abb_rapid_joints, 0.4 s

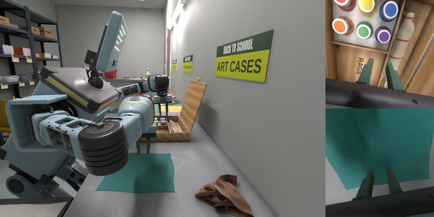R joints 128 41 -83 129 97 -92 -7, 396 -128 49, 0 6 -100, -100 -9 -1, 29. L joints 135 54 -81 117 99 -98 -20, 472 237 111, 8 -4 -100, 99 11 7, 29. Torso joints 273. Base. Camera 495 -791 398, -3 97 -23, 100 3 2
T_ROB_R: MoveAbsJ [128.0,40.7,-83.3,128.7,96.8,-91.7,-6.8], vmax, fine, tool0;
T_ROB_R: g_MoveTo 28.7;
T_ROB_L: MoveAbsJ [134.7,53.8,-81.3,117.1,99.3,-98.0,-19.5], vmax, fine, tool0;
T_ROB_L: g_MoveTo 29.5;
Set_torso [272.6];
Set_base [0.0,0.0,0.0];

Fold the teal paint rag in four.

T_ROB_R: MoveAbsJ [128.3,48.6,-81.7,129.9,98.9,-93.2,-13.7], vmax, fine, tool0;
T_ROB_L: MoveAbsJ [135.1,40.2,-81.7,118.6,101.7,-96.4,-4.2], vmax, fine, tool0;
Set_torso [273.7];
Set_base [-0.1,-0.1,0.0];
